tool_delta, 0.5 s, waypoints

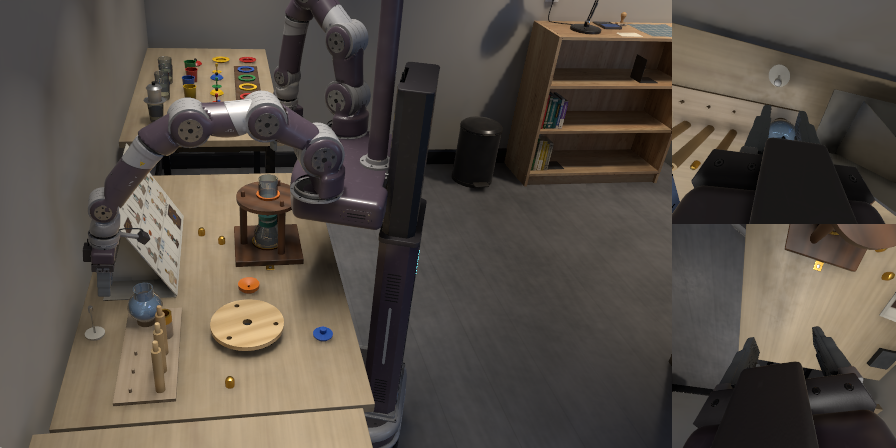R -111 859 1881, 0 100 0, -83 0 -56, 78. L -502 966 1243, -11 99 -2, -20 0 98, 36. Base. Camera 1103, 3 52 85, 100 -6 0

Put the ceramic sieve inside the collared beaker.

R500500500500500500500 L538481515499503504500 B500500500
